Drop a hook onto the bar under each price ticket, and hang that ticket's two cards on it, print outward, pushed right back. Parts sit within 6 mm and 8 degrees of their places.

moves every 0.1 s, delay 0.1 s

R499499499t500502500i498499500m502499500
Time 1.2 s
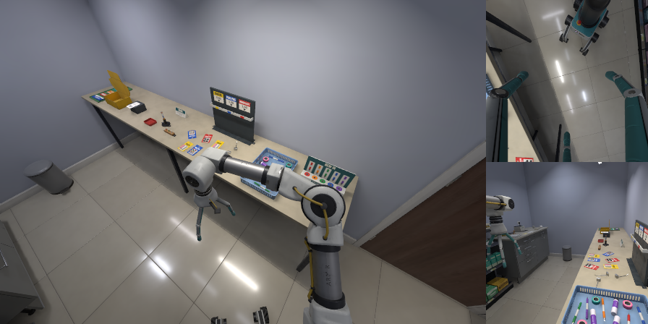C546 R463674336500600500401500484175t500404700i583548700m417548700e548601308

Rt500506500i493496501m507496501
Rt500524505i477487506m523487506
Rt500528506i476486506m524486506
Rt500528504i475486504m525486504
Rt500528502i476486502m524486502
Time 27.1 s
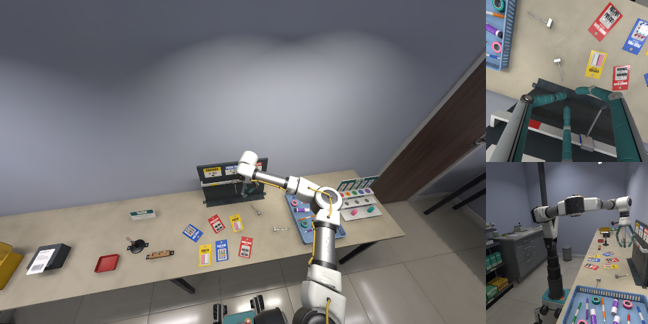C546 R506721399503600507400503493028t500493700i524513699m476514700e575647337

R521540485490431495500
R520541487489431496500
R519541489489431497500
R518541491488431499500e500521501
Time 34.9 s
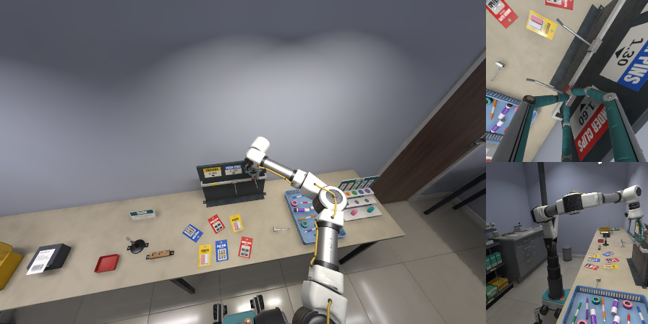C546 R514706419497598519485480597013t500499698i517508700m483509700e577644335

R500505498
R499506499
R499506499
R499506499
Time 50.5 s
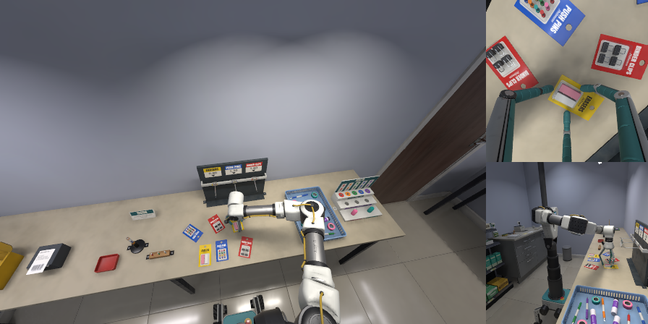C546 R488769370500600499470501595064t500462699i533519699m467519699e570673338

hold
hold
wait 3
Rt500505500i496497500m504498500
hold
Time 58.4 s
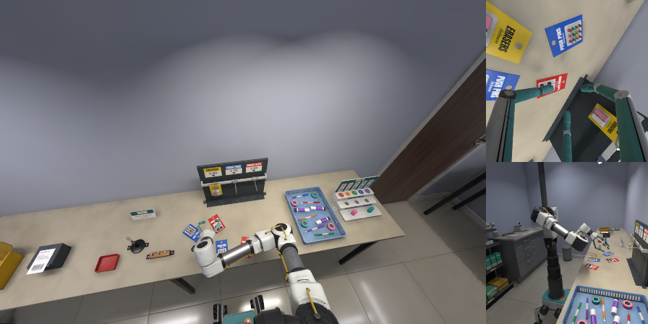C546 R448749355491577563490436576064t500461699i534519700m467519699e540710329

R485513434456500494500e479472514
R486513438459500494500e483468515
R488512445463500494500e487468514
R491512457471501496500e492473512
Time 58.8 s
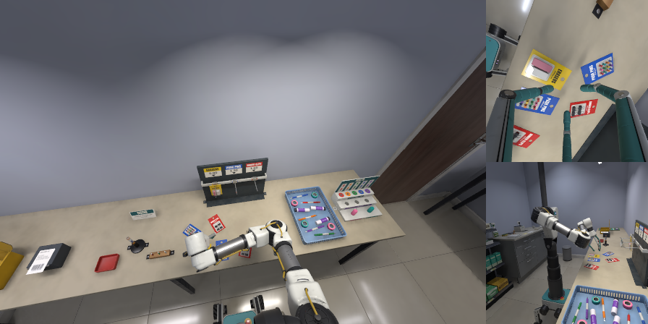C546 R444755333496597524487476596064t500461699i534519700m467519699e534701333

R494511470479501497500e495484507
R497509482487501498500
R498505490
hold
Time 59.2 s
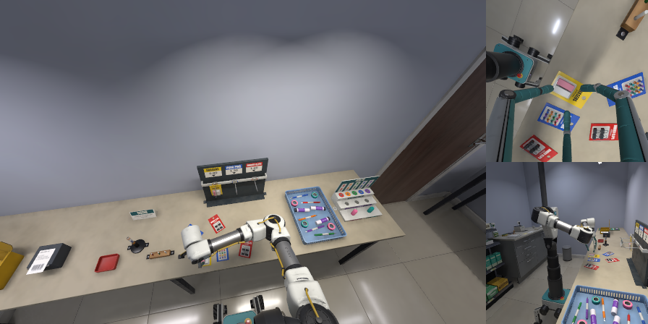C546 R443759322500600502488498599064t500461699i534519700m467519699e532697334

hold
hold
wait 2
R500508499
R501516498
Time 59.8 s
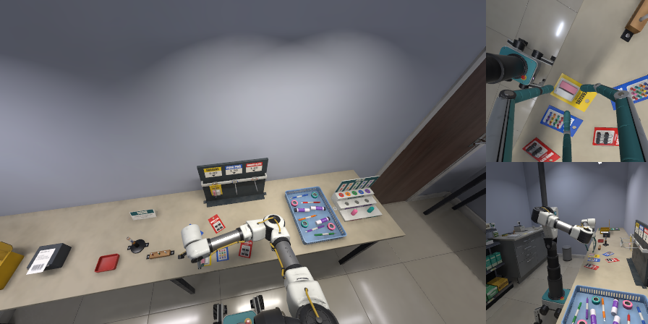C546 R442759321500600500488500599064t500461699i534519700m467519699e532698334

R502524498
R501527499
R501525499
R499520499
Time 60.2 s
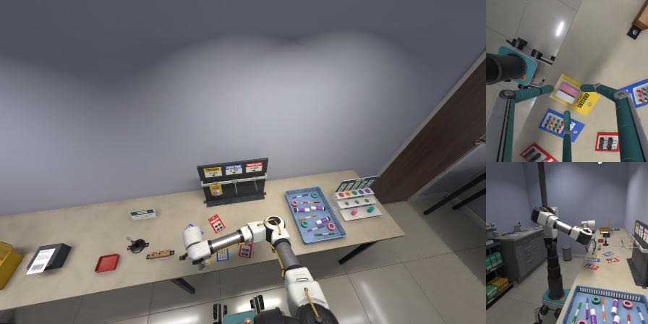C546 R443766321500600500488500599064t500461699i534519700m467519699e533701332

R499512499
R499506499500500500500
hold
hold
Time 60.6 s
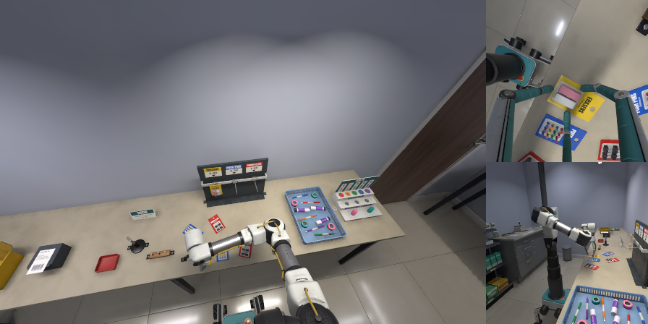C546 R443770321500600500488500599064t500461699i534519700m467519699e534703332

hold
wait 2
Rt500504501i495498500m504497500
hold
Rt500505500i495497500m504497500
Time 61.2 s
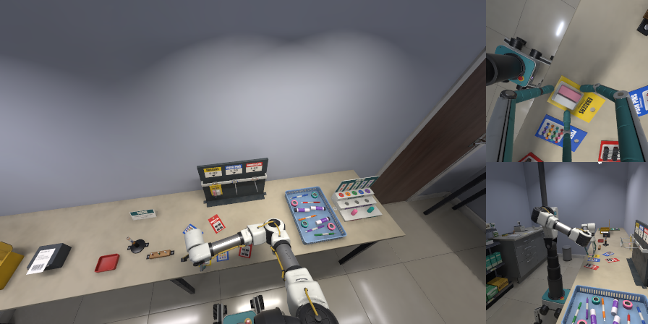C546 R443771321500600500488500599057t500465700i530518700m469517700e534703332

Rt500506500i495497500m505498500
Rt500506500i499499500m501500500
Rt500502499i497498499m503499499
Rt500505498i491495497m509494497
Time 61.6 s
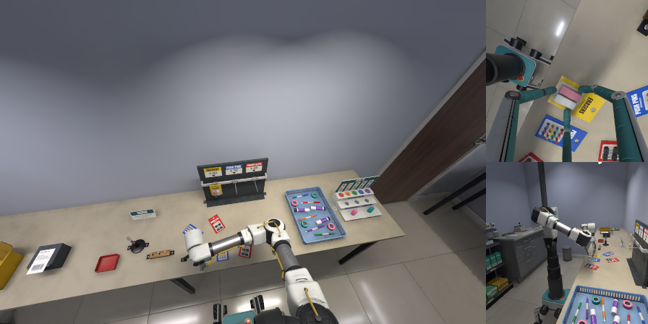C546 R443771321500600500488500599053t500469700i529517700m470517700e534703332

Rt500506498i487493497m513492497
R500495500501500500500i488495498m512494498
R501486501503500501500
R502475505509499502500m512496498
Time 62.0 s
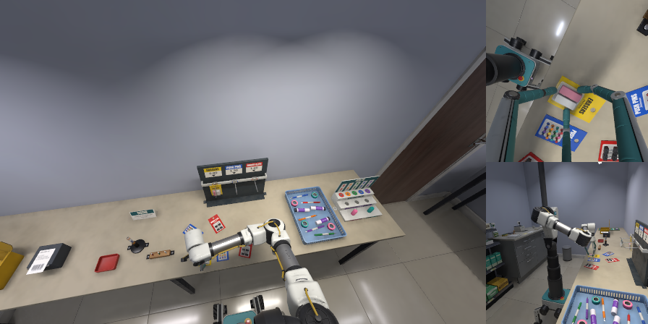C546 R443770321500600501488499599050t500469699i528515700m471515699e534703332

R505466512518499503500i489496497
R509461521528499504500
R512461529536499505500e508474512
R514464536541499505500e509475512
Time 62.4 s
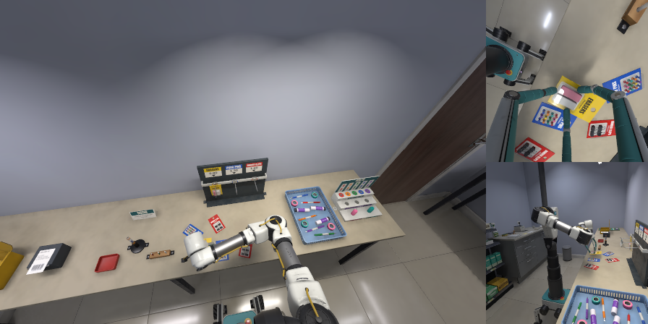C546 R445759328496597524487476596050t500470699i528515699m472516699e536697335

R515468540543500506500e509477510
R516472543543500506500e510481508
R516475545544499507500e509484506
R516479546544499506500e508487505
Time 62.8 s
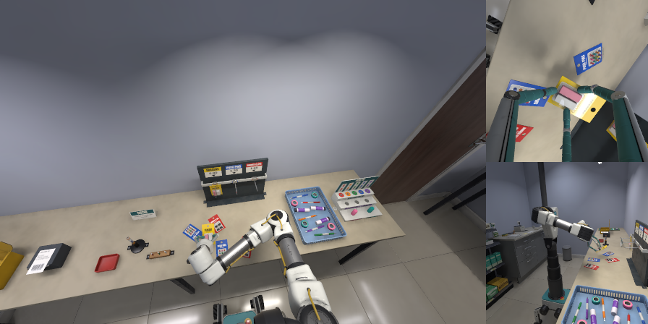C546 R450749345490576564490435576050t500470699i528515699m472516699e538691338

R516482548545499506500i488497497m512495497e506490504
R516483550545499506500
R516485551545499506500e510509497
R515486550543499506500e516523492
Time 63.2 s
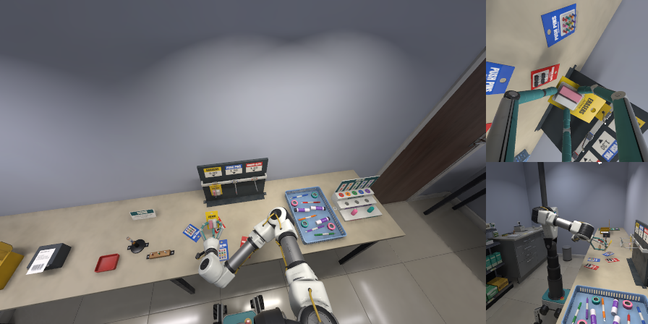C546 R454741362486538591495408538050t500470699i527516699m471516699e540689338

R513489547539499505500e520533488
R510492540532499504500e519532487
R506494532523499503500e517528488
R503496523515499502500e514521490
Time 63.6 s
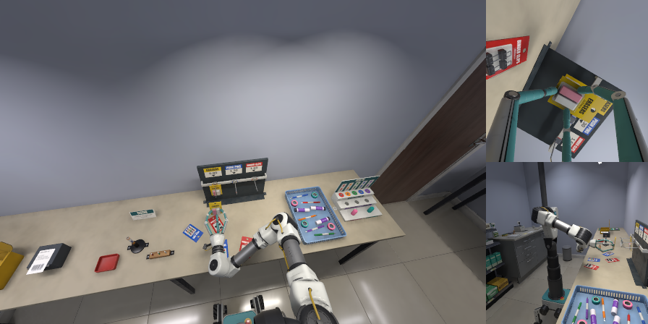C546 R458736376484503599500400503050t500470699i527516699m471516699e545698335

R501497514m512496497e511517492
R500498506504500500500e509513493
Re508511494
Re507511494
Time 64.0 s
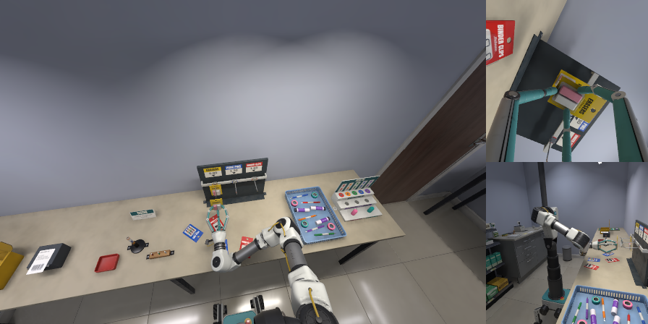C546 R458735380484496599501400496050t500470699i527516699m471516699e548703332

hold
Re506509495
hold
hold
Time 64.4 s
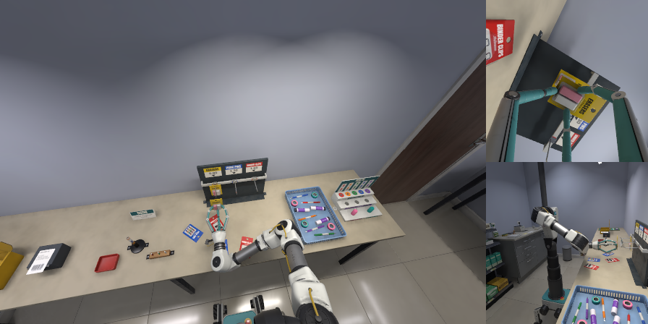C546 R458735380484496599501400496050t500470699i527516699m471516699e549705331

Rt500504499m513497497
hold
hold
R498498505
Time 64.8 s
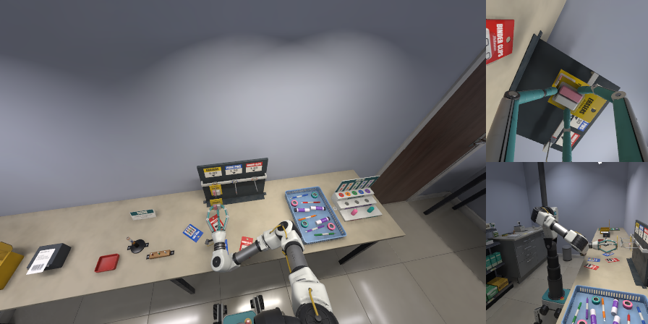C546 R458735380484496599501400496050t500470699i528516699m472516699e550706331

R497498511501501500500e501503498
R496497515e502506497
R496499516e503508495
R496502516i488497498
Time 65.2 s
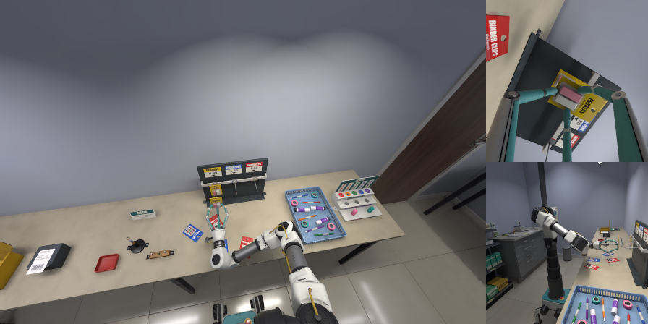C546 R457735384485495599501400495050t500470699i528516699m472516699e550707330

R496504518
R496504521
R495503525
R495501527e497493504
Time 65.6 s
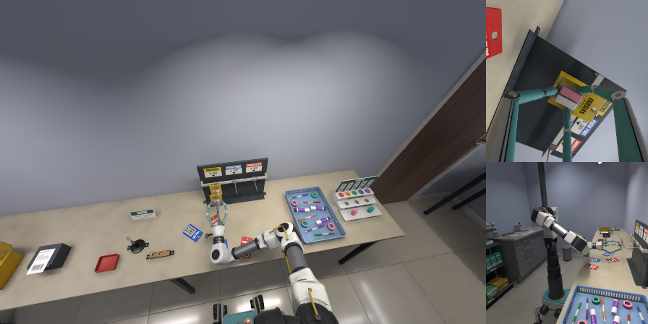C546 R456736390485495599501400495050t500470699i528516699m472517699e550708329

R495500528e496492505
R495500524i487497497e496493505
R496500520e497495503
R497500513t500503500e498497502
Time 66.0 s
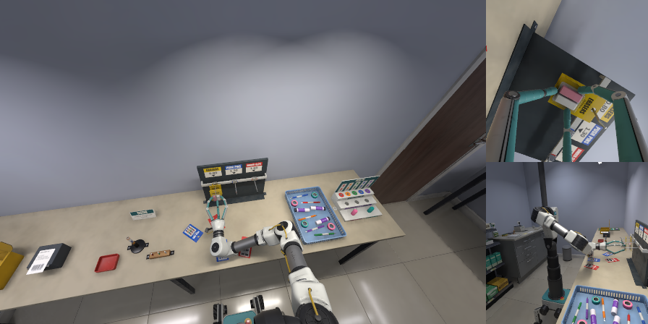C546 R455737398485495599501400495050t500470699i528517699m472517699e548706331

R497499508
R498499504
hold
R499499500
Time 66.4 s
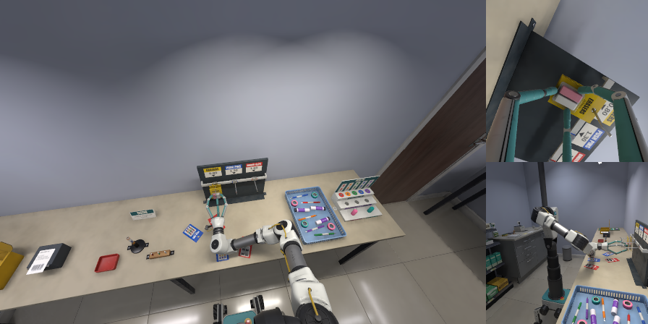C546 R455737401485495599501400495050t500470699i528517699m472516699e548706331

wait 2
R499500499t500502500i494499499m506498499
Rt500499500i500500501m500500501
Ri501500500m499501500
R499500498t500498500i501501500m499501500
R500499495t500498500i501501499m499501499
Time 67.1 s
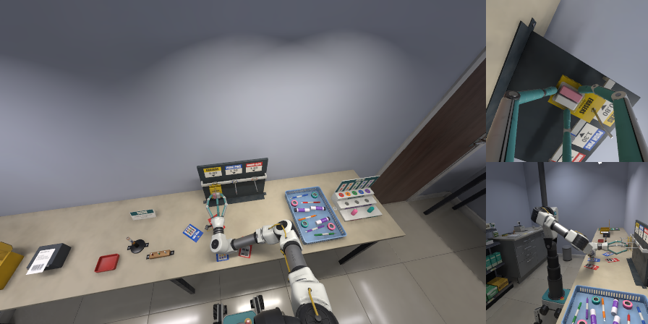C546 R455737401485495599501400495053t500469699i529517700m470517700e548706331

R500499491t500497500i502502500m498501500
R502499482t500494500i504502500m496502500
R501500473498500500500m497502500
R493502467489500500500m499501500e501504498
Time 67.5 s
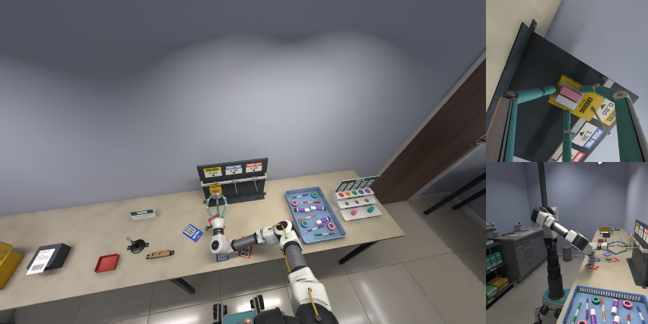C546 R455737398485495599501400495061t500464699i532519699m467519699e549707330

R482503466478501499500e495501500
R470505468468501498500t500499500e486498501
R462507470461501498500e478497502
R457508472457501498500e471496502
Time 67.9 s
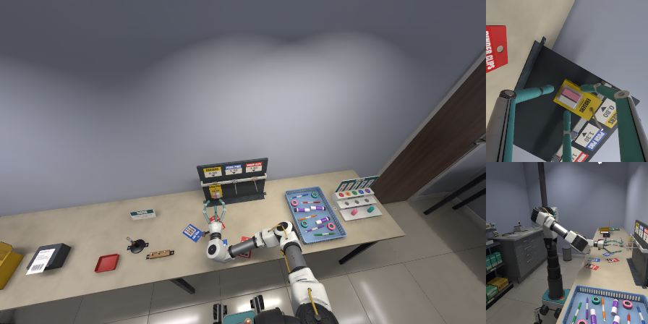C546 R451740390486512598500401512064t500462699i533519699m467520699e547707330

R456509474455501498500e464495502
R455509475455502498500e458493501
R454510475454502497500e453491499
R454510476454503497500e448489497
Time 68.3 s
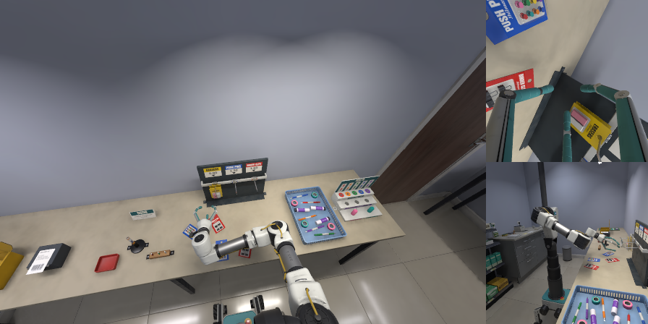C546 R437746380489559580499420559064t500461699i533519699m467519699e533705330

R454511477454503497500e443486495
R455512477454504496500
R455513478455504496500
R458513479458503496500
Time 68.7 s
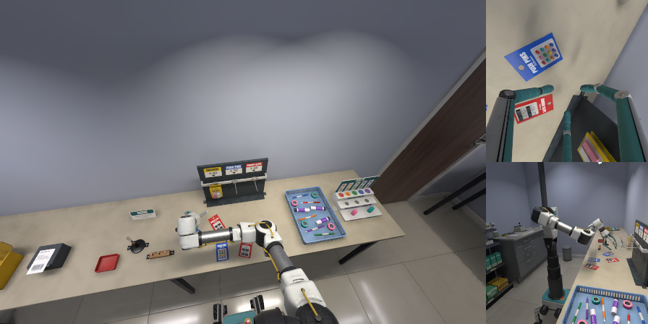C546 R425752372495590544499456590064t500461699i533519699m467519699e515701328

R463513481463503497500
R472513484472502498500
R480512488480502498500
R489509492
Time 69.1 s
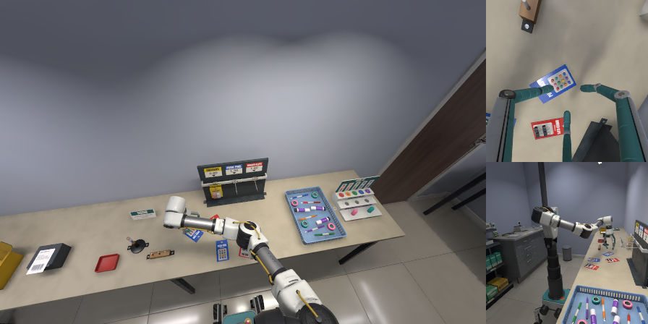C546 R415757364499600507501493600064t500461699i533519699m467519699e498694323

R495505496494501500500
hold
R500500499
R500499499500500500500
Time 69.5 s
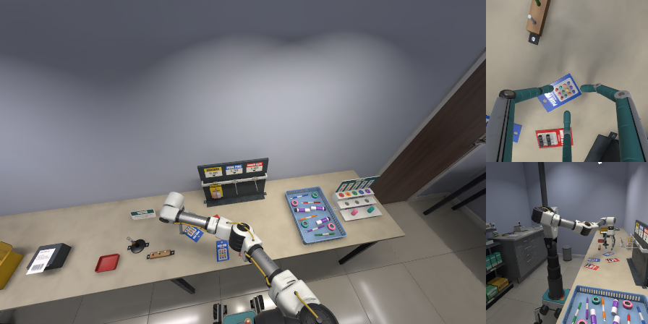C546 R413759363500600500502500600064t500461699i533519699m467519699e495693322

R500499498
hold
hold
hold
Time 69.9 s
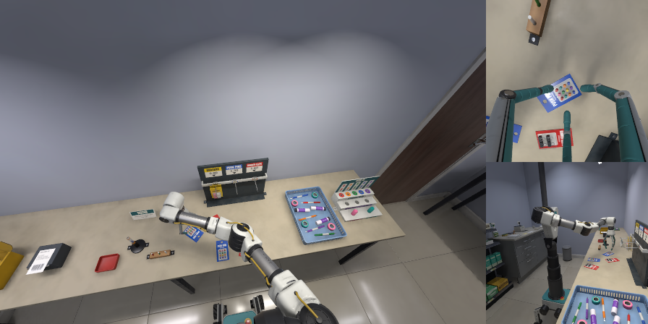C546 R413759363500600500502500600064t500461699i533519699m467519699e495692322

hold
hold
R501499499
hold
hold
R501499499
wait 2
R502507498
R503515497
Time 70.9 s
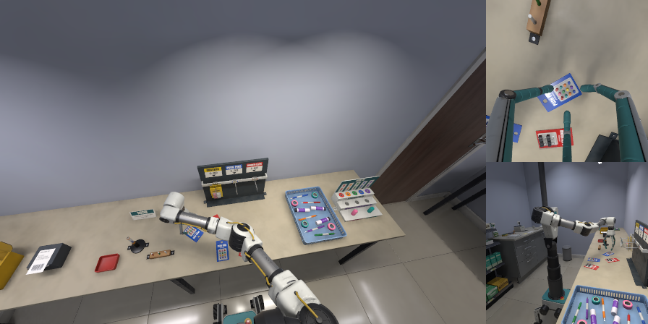C546 R413760363500600500502500600064t500461699i533519699m467519699e495693322

R503523497
R502526498
R500523499
R500519499
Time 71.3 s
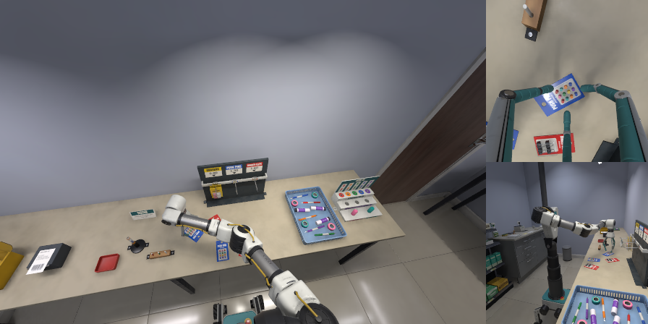C546 R414767362500600500502500600064t500461699i533519699m467519699e496696320

R500511499
R500506499
hold
hold
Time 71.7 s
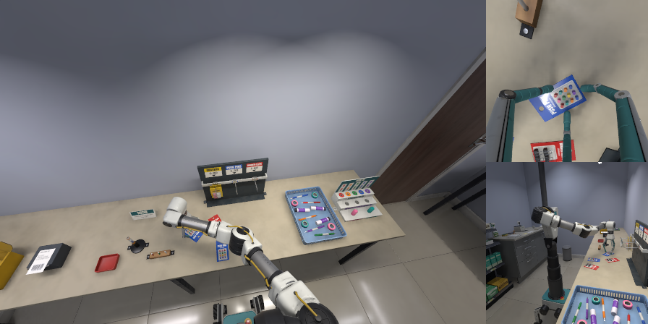C546 R414770362500600500502500600064t500461699i533519699m467519699e495697319

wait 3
Rt500504500i496498500m504497500
hold
Rt500504500i496498500m504497500
Rt500504500i496497500m504498500
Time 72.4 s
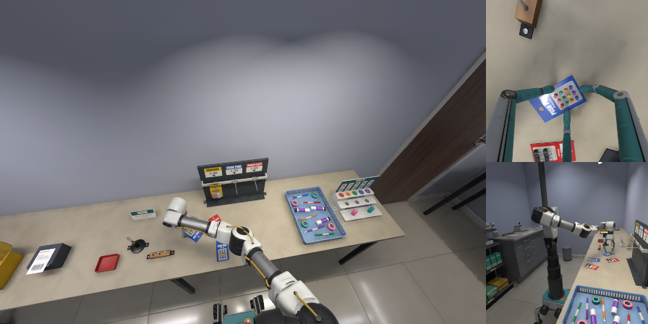C546 R413771362500600500502500600058t500464699i531518699m470517699e495697319

Rt500504500i496497500m504498500
Rt500499500i496497500m499500500
Rt500503500i495498499m505497499
Rt500508498i491495497m511493497
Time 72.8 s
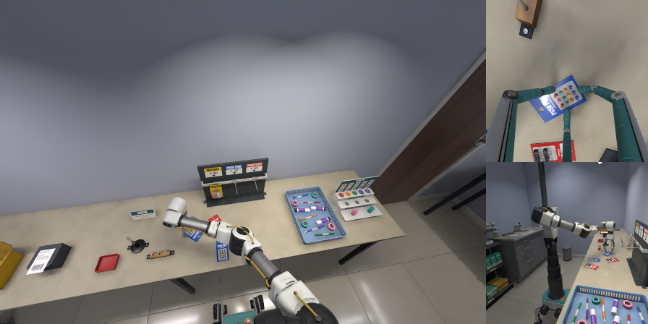C546 R414770362500600500502500600053t500466699i527515700m471517700e495697319

R501494499501499500500t500510498i492496498m512493497
R503485499502498500500t500508498e507495507
R509471500506492500500m510492498e521496515
R520458501511482501500
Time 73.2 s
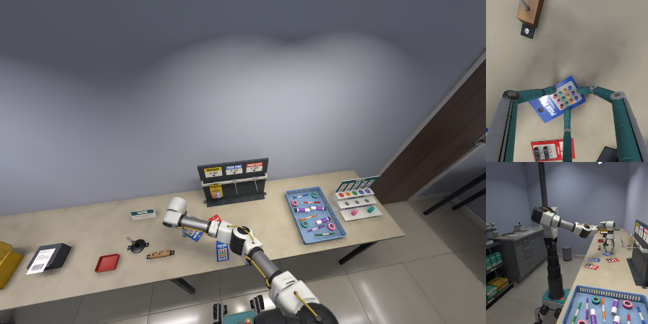C546 R414767363500600502500498600050t500468699i526515699m472517699e498697321

R533451503519470499500
R548451504527458497500
R558457505533451492500e583493533
R563465505537448488500e587486530
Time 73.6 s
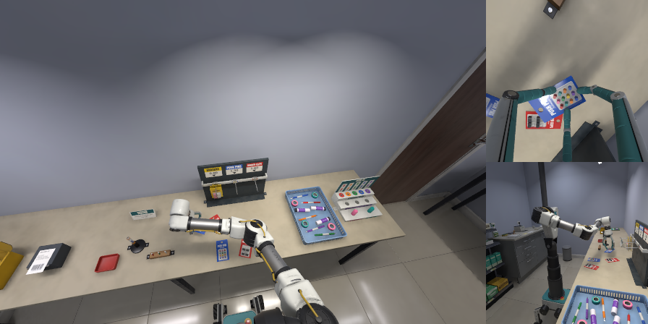C546 R426753366497597526464475590050t500468699i526515699m472516700e518697331

R565472505540448482500
R566479504541450477500
R566484504542453472500
R567488505543457468500m509491497e563468510
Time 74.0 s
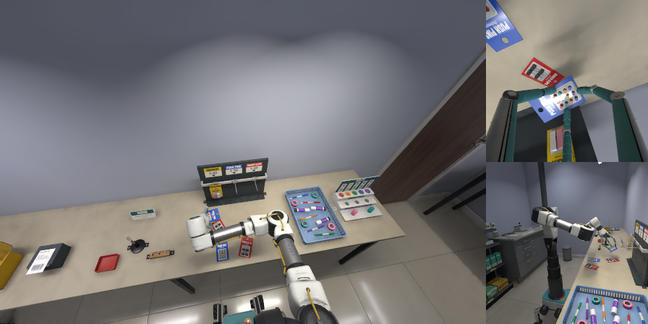C546 R443745371492581558424457549050t500468699i526515699m472516700e536693337

R566491507544462464500e555465508
R566493508545467460500e543467505
R566495510546473458500e539483500
R567496511547478456500e543509490
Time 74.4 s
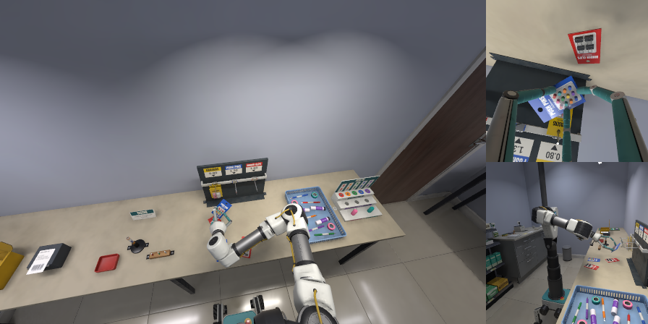C546 R465740376487545588401487492050t500467699i525515699m472516699e557681340

R563496512545484457500e548527483
R558496512542490460500e548535478
R546496512535494467500e540531478
R533497513527497475500e531525481
